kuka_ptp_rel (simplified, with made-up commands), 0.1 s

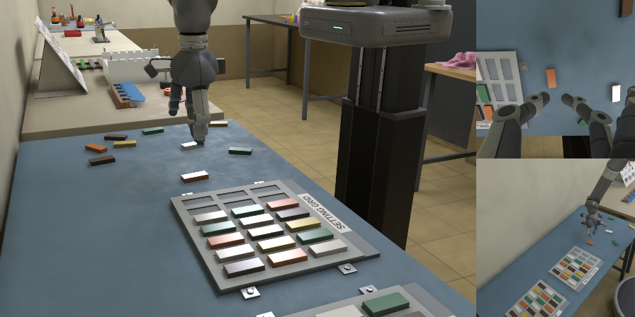R joints -8 40 2 116 -11 29 106, 529 85 109, -1 0 -100, -19 -98 0, 21, tips 0 -23 176, 30 125 156, 0 21 178, -30 124 157. Torso joints 916. Base. Camera 900 965 419, -44 -82 -37, -88 47 0

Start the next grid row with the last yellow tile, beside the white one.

PTP_REL {A1 3.07, A2 0.37, A3 0.31, A4 -0.68, A5 -0.49, A6 0.06, A7 -2.00}
GRIP(21.2)
